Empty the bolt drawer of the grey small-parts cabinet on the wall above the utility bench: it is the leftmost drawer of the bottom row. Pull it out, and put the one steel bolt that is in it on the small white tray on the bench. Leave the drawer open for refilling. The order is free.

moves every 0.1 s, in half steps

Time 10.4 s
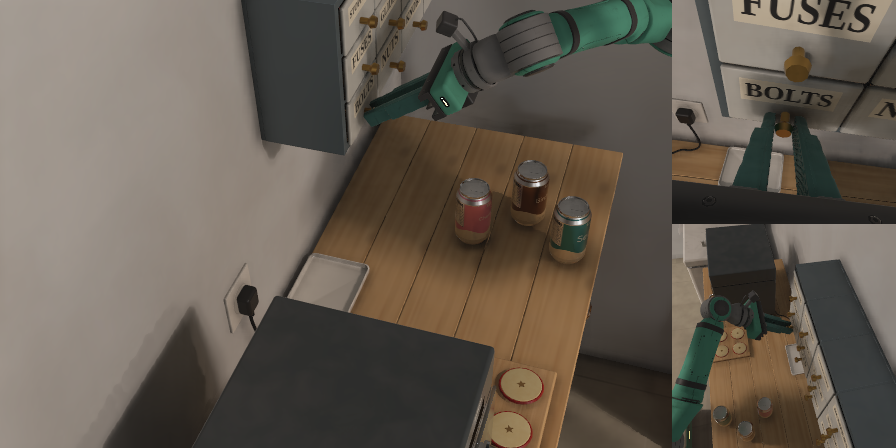C544 R497721539423558528534500594020e624710577

R517500495
R534500488
R549500482
R559500480
R562500478
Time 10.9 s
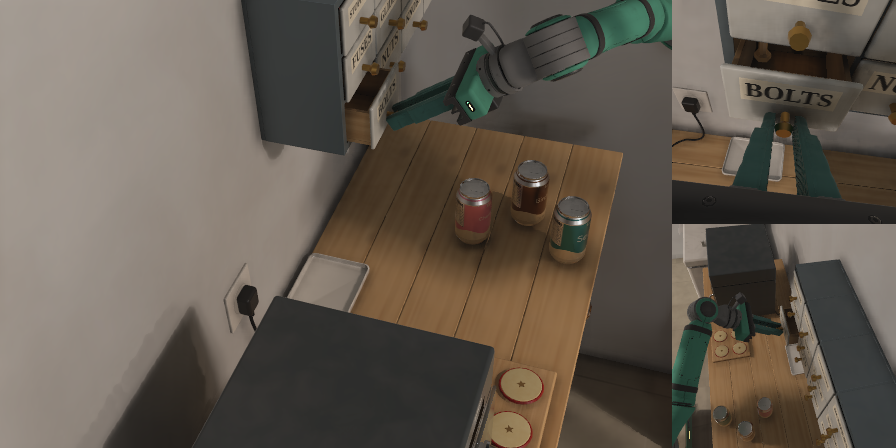C544 R506721536423557528534500594020e630710579

R561500479
R552500480
R538500487
R525500492
R511500495
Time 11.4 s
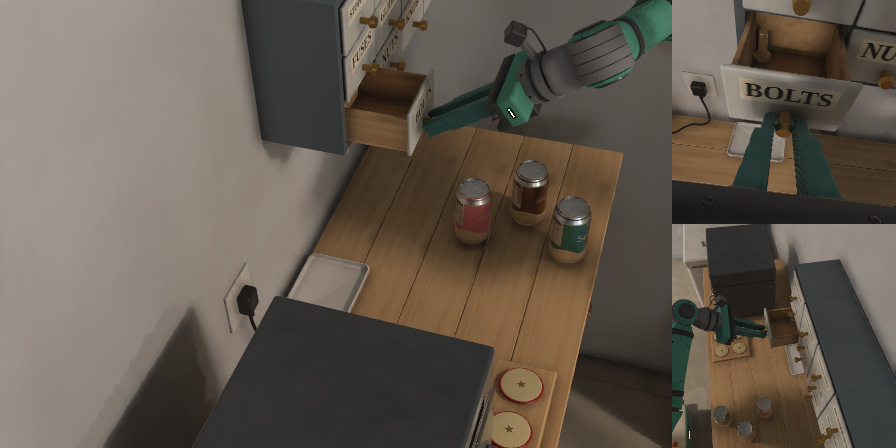C544 R520721531423557528534500594020e635710581

hold
hold
R500500500500500500515
hold
hold
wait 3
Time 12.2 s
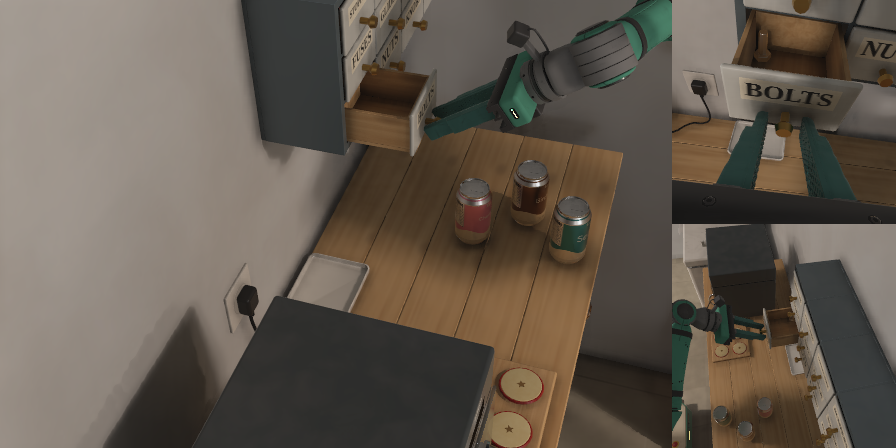C544 R520721531423557528534500594035e635709581

R500492500
R502482499501496497500
R504464498500490494500
R506442500498484490500
R504428500497480488497
